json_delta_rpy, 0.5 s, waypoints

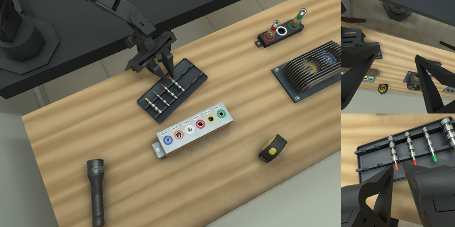R 389 -117 25, 61 21 -77, 31 -95 -1, 17. L 287 44 208, 1 2 -100, 0 100 2, 66. Camera 731 -288 747, -30 16 -94, 46 89 1

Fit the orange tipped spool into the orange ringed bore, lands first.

{"right": {"position": {"x": -0.4, "y": 0.0, "z": -3.1}, "rotation": {"roll": -0.1, "pitch": 0.0, "yaw": 0.3}, "grip": 0.22}, "left": {"position": {"x": 0.0, "y": -0.1, "z": 0.2}, "rotation": {"roll": 0.1, "pitch": 0.0, "yaw": 0.0}}}
